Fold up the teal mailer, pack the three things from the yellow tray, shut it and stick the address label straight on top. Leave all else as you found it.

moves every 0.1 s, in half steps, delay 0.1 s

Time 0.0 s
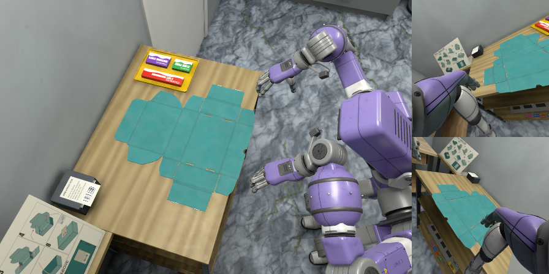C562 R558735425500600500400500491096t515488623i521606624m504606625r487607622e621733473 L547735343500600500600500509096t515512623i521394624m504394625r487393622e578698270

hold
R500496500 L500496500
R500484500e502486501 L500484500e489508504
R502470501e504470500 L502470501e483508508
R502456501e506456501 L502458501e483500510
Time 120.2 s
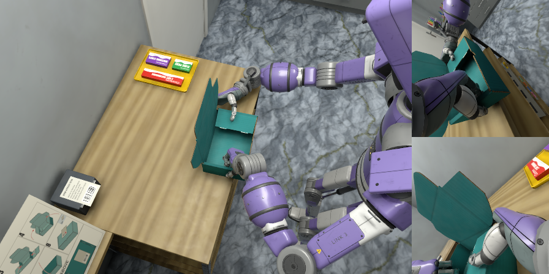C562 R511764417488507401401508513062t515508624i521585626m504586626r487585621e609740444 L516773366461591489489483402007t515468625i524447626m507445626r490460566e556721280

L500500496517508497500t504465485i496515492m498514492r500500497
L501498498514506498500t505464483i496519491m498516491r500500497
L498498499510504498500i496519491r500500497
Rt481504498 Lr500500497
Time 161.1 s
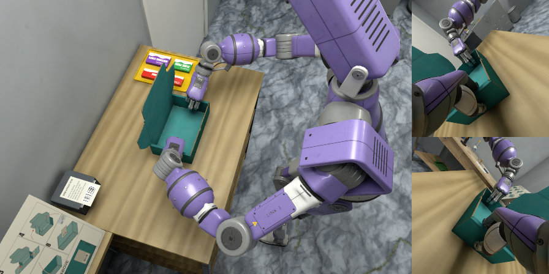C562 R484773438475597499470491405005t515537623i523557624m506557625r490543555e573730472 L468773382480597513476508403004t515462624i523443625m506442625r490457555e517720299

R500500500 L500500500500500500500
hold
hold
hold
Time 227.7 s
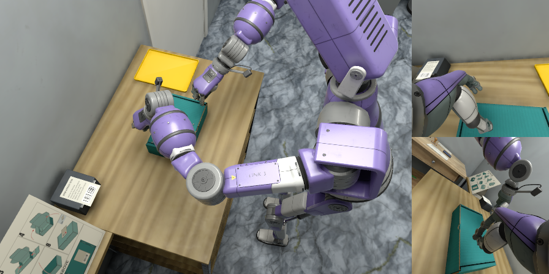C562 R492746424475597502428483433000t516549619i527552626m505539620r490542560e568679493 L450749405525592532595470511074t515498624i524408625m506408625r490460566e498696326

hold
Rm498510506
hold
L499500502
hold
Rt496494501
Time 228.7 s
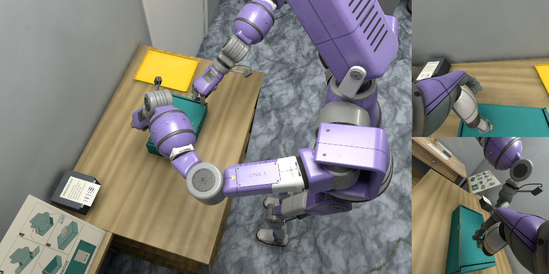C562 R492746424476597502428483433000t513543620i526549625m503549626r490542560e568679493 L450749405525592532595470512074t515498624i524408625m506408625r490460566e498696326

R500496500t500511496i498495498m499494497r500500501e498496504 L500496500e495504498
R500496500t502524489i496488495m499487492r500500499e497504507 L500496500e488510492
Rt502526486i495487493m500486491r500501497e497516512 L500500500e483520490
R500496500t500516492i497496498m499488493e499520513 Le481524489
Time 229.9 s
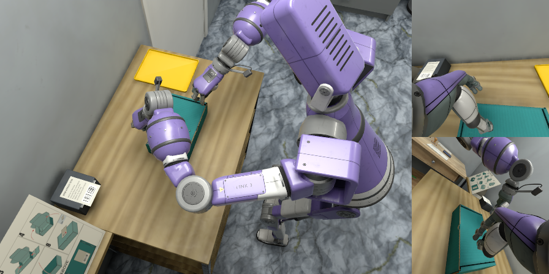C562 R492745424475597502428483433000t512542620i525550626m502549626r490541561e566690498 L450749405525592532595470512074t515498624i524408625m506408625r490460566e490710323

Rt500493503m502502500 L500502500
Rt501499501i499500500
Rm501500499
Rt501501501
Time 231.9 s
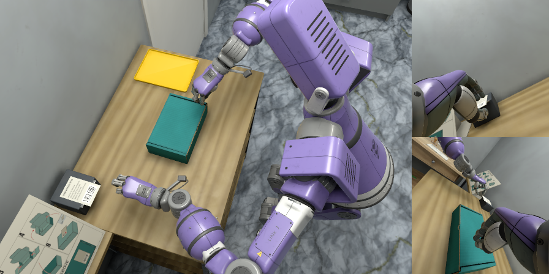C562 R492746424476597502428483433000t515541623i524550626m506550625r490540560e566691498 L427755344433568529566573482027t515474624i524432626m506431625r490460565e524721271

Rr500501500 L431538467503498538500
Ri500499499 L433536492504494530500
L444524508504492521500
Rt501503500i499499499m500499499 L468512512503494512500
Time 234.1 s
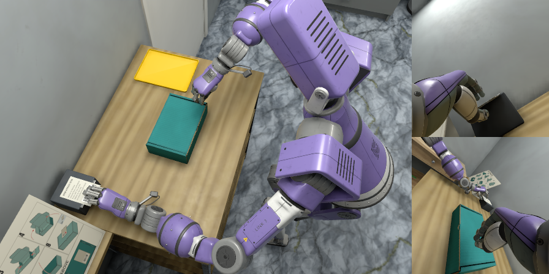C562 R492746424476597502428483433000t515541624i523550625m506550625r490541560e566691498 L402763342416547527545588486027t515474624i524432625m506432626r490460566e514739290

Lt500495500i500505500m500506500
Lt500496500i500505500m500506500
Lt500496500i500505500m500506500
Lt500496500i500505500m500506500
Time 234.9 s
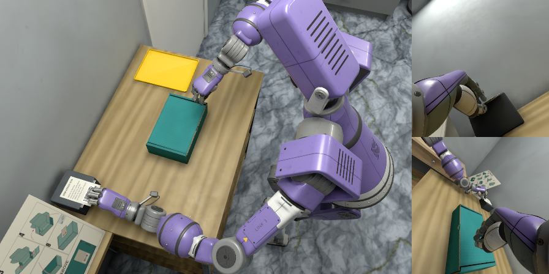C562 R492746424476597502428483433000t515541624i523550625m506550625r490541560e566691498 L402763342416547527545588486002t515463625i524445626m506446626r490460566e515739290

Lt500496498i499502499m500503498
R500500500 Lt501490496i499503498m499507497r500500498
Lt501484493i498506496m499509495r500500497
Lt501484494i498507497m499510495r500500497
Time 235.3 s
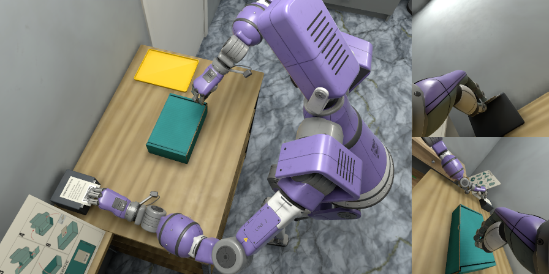C562 R492746424476597502428483433000t515541624i523550625m506550625r490541560e566691498 L402763342416546527544589486000t515460624i523447625m506447626r490460564e514739290

Lr500500497
Lt502486495r500500497
Li499507497r500500497
Lr500500497
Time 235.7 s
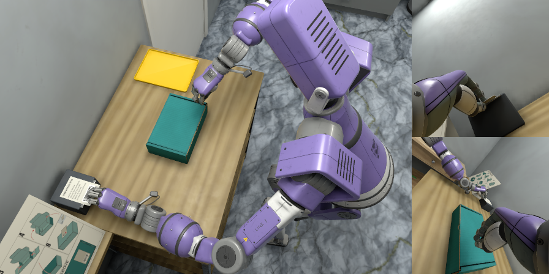C562 R492746424476597502428483433000t515541624i523550625m506550625r490541560e566691498 L402763342416546527544589486000t515459624i523447625m506447626r490459561e514739290

L500502500
L505492498501500503500r500499497
L513478495502500505500
L520470494502500505500
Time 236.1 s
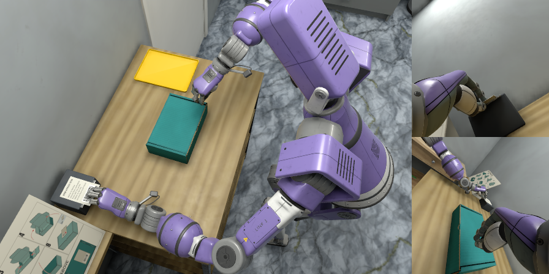C562 R492746424476597502428483433000t515541624i523550625m506550625r490541560e566691498 L403761342415545527543589486000t515459624i523448625m506448626r490459558e515739289

L521464492502500505500r500499499
L516464494502500505500
L514464493502500505500
L515464496502500505500
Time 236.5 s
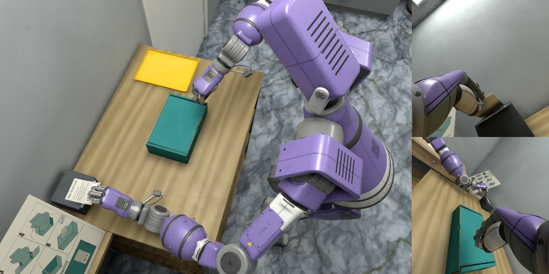C562 R492746424476597502428483433000t515541624i523550625m506550625r490541560e566691498 L407754340413541528539591488000t515459624i523448625m506449625r490458556e518737284

L518462495501500507500
L522454494502502510500
L526440492504500515500
L528430491507500518500e511474474
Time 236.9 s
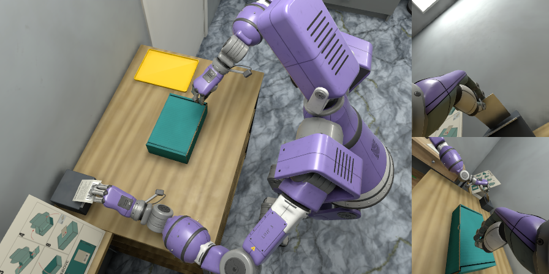C562 R492746424476597502428483433000t515541624i523550625m506550625r490541560e566691498 L410745339411536529534593489000t515459624i523448625m506449625r490458556e521734280

L528434491507500518500
L518456493
hold
hold
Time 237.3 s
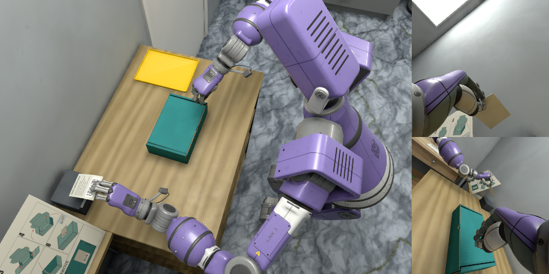C562 R492746424476597502428483433000t515541624i523550625m506550625r490541560e566691498 L415734338408526529525597492000t515459624i523448625m506449625r490458556e522730276

Lt501487495r500499499
R497500501501498498500 L503500503
R471506511507488490500 L524500530
R437512523511476481500 L547500562498498499500
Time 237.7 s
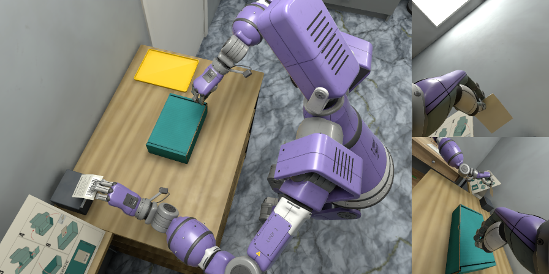C562 R492746424477597502429484432000t515541624i523550625m506550625r490541560e565690498 L416734338408526529525597492000t515459624i523448625m506449625r490457555e522730276

R415514528515470476500 L560500581499498497500
R413512529515470476500 L561498584499496497500e497522516
R418514527515470476500 L560498581499496497500e492524523
R416514526515468476500 L561498584499498497500e490530528
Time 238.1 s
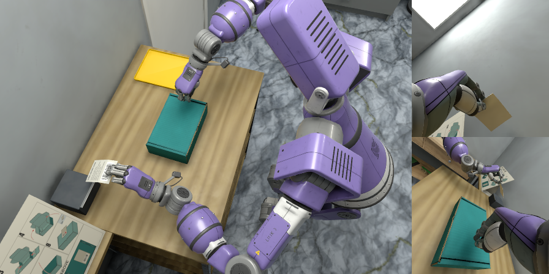C562 R476749430492599509443503418000t515541624i523550625m506550625r490541560e548688488 L428733354408528527527596492000t515459624i523448625m506449625r490457555e522735280

R417516524515468476500 L560500581500498496500e491536535
R421514524514472478500 L558502576e491538540
R444508519509480484500 L563502576499500497500e492538542
R476504509505492493500 L564504577497502497500e493540545
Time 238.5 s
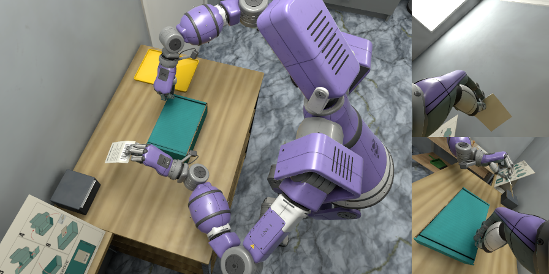C562 R460752435507598518463519409000t515541624i523550625m506550625r490541560e531693472 L440734371408530526529595492000t515459624i523448625m506449625r490457555e520743288

L568500578e493540550
L571502577499504497500
L570504575499506497500
L568506574499506497500
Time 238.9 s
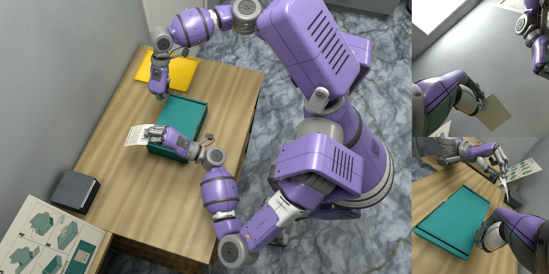C562 R459752436508598519465521408000t515541624i523550625m506550625r490541560e530693471 L454734387409533527531595491000t515459624i523448625m506449625r490457555e520752298

L570506575499506497500t500487495e503540567
L572506575500504496500e504536570
L566516569499504497500e510534566
L555532559499504497500e520532553
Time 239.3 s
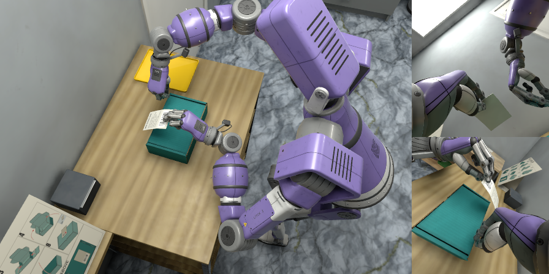C562 R459752436507598520465521409000t515541624i523550625m506550625r490541560e531693471 L469735402411535530533594489000t515459624i523448625m506449625r490457555e521760312

L538546539e522526529
L519546517
L510548502
L508546497
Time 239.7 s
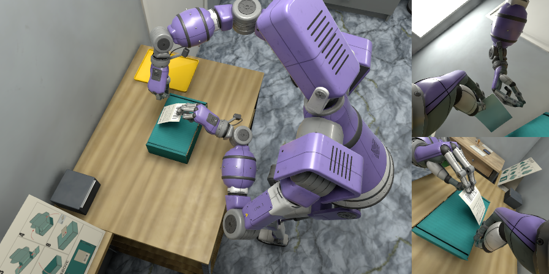C562 R459752436507598520465521409000t515541624i523550625m506550625r490541560e530693471 L476744409412536530534593488000t515459624i523448625m506449625r490457555e525764316

L511546494
L514544493
L513532495
L505514498
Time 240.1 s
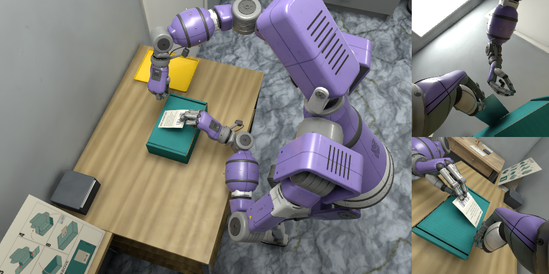C562 R459752436507598520465521409000t515542624i523550625m506550625r490541560e530693471 L478754408412536531534593488000t515459624i523448625m506449625r490457555e529765314

hold
hold
hold
hold
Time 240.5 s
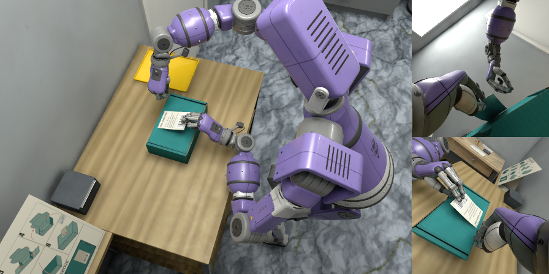C562 R459752436507598520465521409000t515541624i523550625m506550625r490541560e530693471 L478754408412536531534593488000t515459624i523448625m506449625r490457555e529766314

hold
L500498500
hold
hold
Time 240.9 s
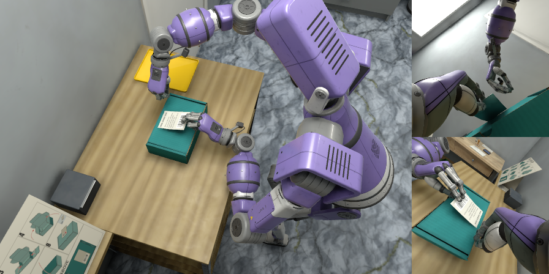C562 R459752436507598520465521409000t515541624i523550625m506550625r490541560e530693471 L478754408412536531534593488000t515459624i523448625m506449625r490457555e529766314

hold
R501502474 L500500500500502500500
R499504449 L499500502500504500500
R499506434 L500500500500504500500e492492494
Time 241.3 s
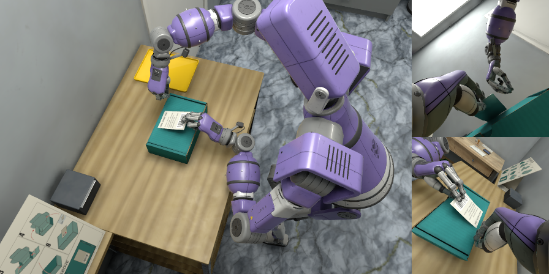C562 R459752432507598519465521409000t515541624i523550625m506550625r490541560e529693469 L478754408412536531534593488000t515459624i523448625m506449625r490457555e529765314

R500508436
R501514439
R500522445
R501530463
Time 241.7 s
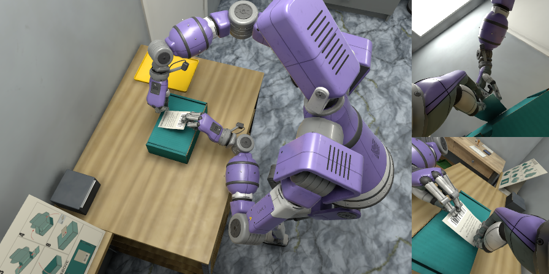C562 R459754420507598520465521409000t515541624i523550625m506550625r490541560e526694464 L478754408412536533534593487000t515459624i523448625m506449625r490457555e528764313

R501532483e493508490
R500522496
hold
hold
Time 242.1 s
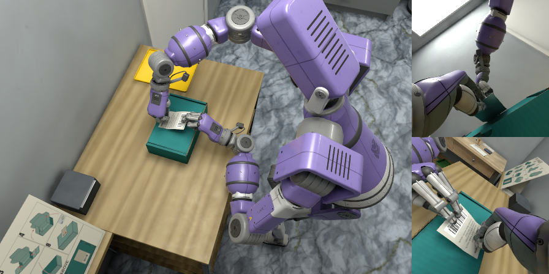C562 R459759416508598520465521409000t515541624i523550625m506550625r490541560e525695463 L478754408413536533534593487000t515459624i523448625m506449625r490457555e528765313

hold
R500512500
R500520500
R500516500 Lt499488495m500509495
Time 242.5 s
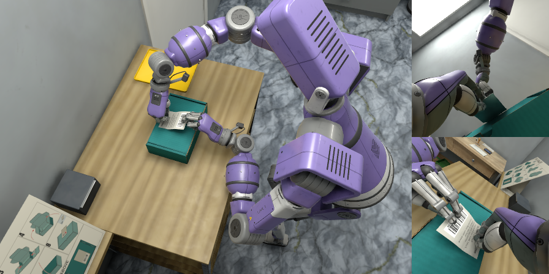C562 R459761416507598519465521409000t515541624i523549625m506550625r490541560e525696463 L478754408413536533534593487000t515459624i523448625m506448625r490457555e528765313

R501510503
hold
hold
Lt500493498i499502499m499504498
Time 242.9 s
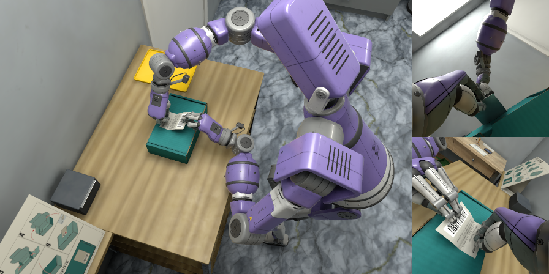C562 R459761416507598519465520409000t515541624i523549624m506550625r490541560e525696463 L478754408413536533534593487000t515459623i523448624m508449625r490457555e528764313

Lt500499500i500499500m499500500
Rt500503499i501500501 Lt500501500m500499500
Lt500502500i500499500m500498500
Lt500502500i500498500
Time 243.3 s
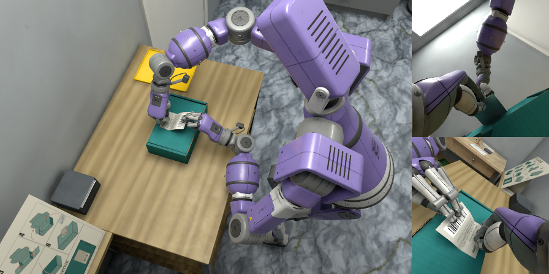C562 R459761416507598519465520409000t514540624i523548625m506550625r490541560e525696463 L479754408412536533534593487000t515460624i523447625m507447626r490457555e528765313

Lt500503500i500497500m500497500
Rt500503499 Lt500510500i500491500m500489499r500502504
Lt500516500i500488501m500487500r500503506
Ri500502500 Lt500516500m499490500r500502508
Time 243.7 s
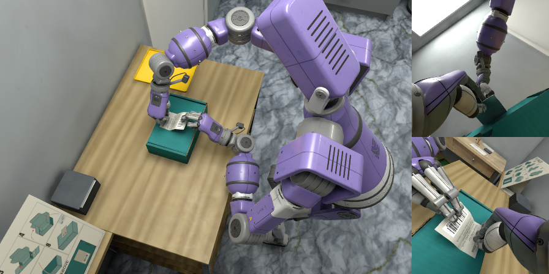C562 R459761416507598519465520409000t514540624i523548625m506550625r490541560e525696463 L479754408413536533534593487012t515467624i523440625m507440625r490458558e528765313

Lt500512500
Lt500507500r500500504
hold
Lt500501500
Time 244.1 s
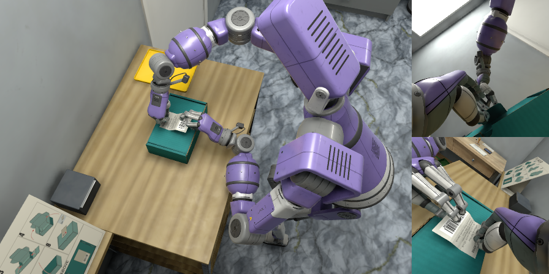C562 R459761416507598519465520409000t514540624i523548624m506550625r490541560e525696463 L479754408413536533534593487033t515481624i523433626m506433625r490460565e528765313

Lt500499500r500500501
Lt500497500
Lt500496501
Lt500496501
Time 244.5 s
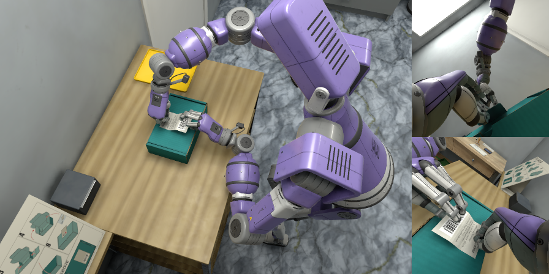C562 R459761416507598519465520409000t514540624i523548624m506550625r490541560e525696463 L479754408413536533534593487032t515480624i523433626m506433625r490460566e528765313

Lt500496501
L504500500
L510500498t499497500
Rt500502499 L515500496
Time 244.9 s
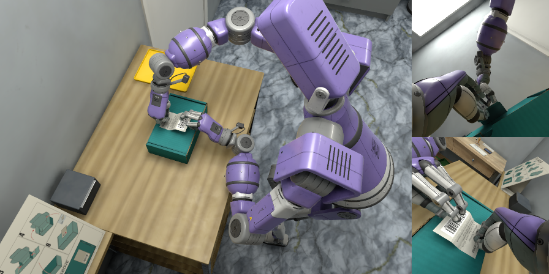C562 R459761416507598519465520409000t514540624i523548624m506550625r490541560e525696463 L479754408413536533534593487027t515476625i523433626m506433625r490460566e529765313

L518500495
Ri501501501 L523498493t500498499
L533498490
L538496488
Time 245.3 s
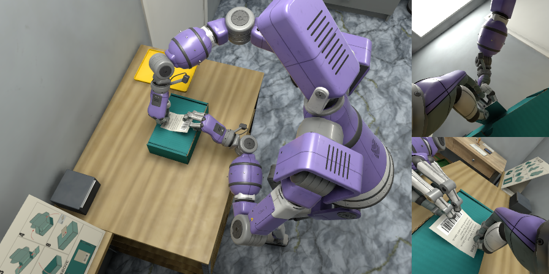C562 R459761416507598519465520409000t514540624i523547624m506549625r490541560e525696463 L483754407412536532533593487028t515476625i523433626m506433625r490460566e531766311

L538494488
L528498491t500498499
hold
hold
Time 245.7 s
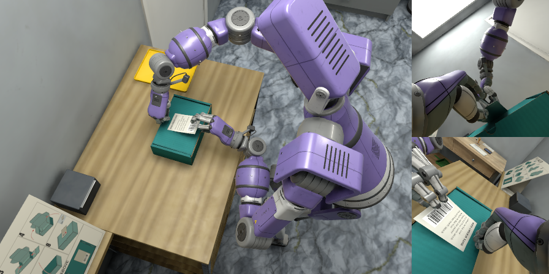C562 R459761416507598519465521409000t514540624i523547625m506549625r490541560e525696463 L489754404412536533534593487025t515473624i523433626m506433625r490460566e534766310

hold
L500500500t500501500
hold
R499500502 Lt500501500
R499488502
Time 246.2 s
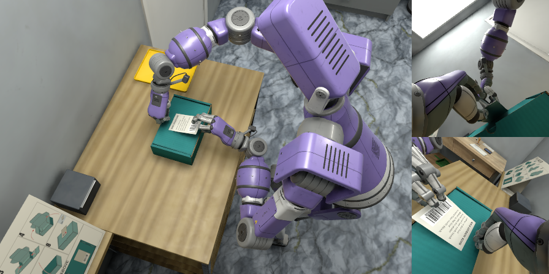C562 R459761416507598519465521409000t514540624i524548625m506549625r490541560e525696463 L489754404412536533534593487026t515474624i523433626m506433625r490460566e534767310

R500474500 Lt500501500
R503466499
R510470498 L497500501t500501501e491496500
R518480495 L492500503
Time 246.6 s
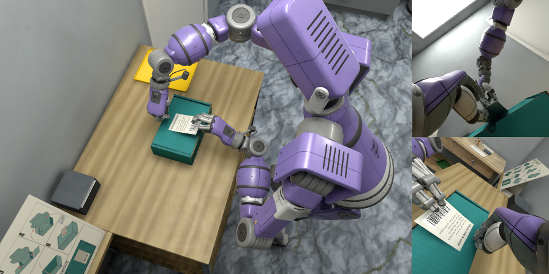C562 R460755416507598520465521409000t514540623i524550625m506549625r490541560e526693464 L489754404413536533534593487027t515475624i523433626m506433625r490460566e533766310

R526490492i499499499 L487500505
R529496489t500503499 L486500507t501500500
R524498491 L487500505
L487500505t501499500
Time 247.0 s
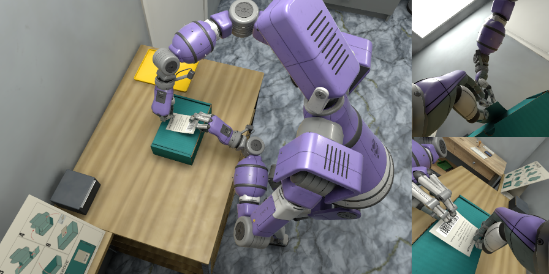C562 R465754414507598520465521409000t515541623i524550625m506550625r490541560e528691467 L486753406412536533533593487027t515476625i523433626m506433625r490460566e532766311

L487500505
L489500506t500499500
L491500505
hold
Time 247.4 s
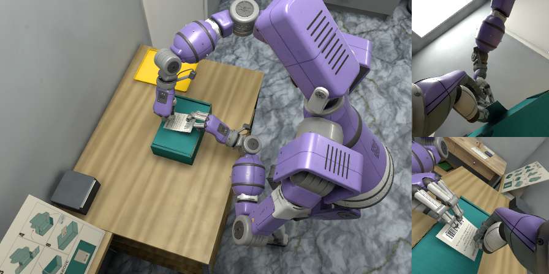C562 R465754414507598520465521409000t515541623i524550625m506550625r490541560e528691467 L484753407413536533534593487027t516475625i523433626m506433625r490460566e531766312

hold
R500504500 Lt499500500
R499520502e500506500
R498536504e500512500
